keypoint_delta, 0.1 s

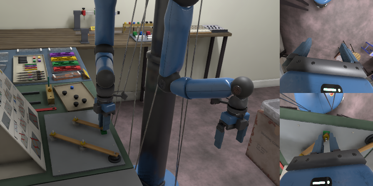R -99 758 1163, 0 100 0, 61 0 -79, 22. L 381 666 970, 0 100 0, 90 0 44, 94. Base. Camera 1604, 3 45 89, 100 -7 0

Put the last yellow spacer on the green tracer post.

R500500500493500509506500491 L500500500 B500500500
